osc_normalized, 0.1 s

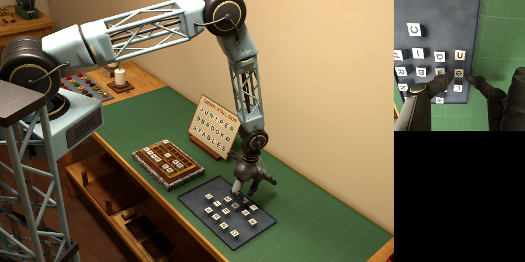R 536 -459 60, 4 -2 -100, 91 -41 4, 27, tips 0 -26 176, 30 122 159, 0 24 178, -30 125 157. Camera -579 -743 1094, 76 34 -56, 44 -90 5

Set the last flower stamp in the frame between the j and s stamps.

[0.000, -0.004, -0.045, 0.000, 0.000, 0.000, 0.64, 0.000, 0.000, 0.000, 0.000, 0.000, 0.000, 0.000, 0.000, 0.000, 0.000, 0.000, 0.000]
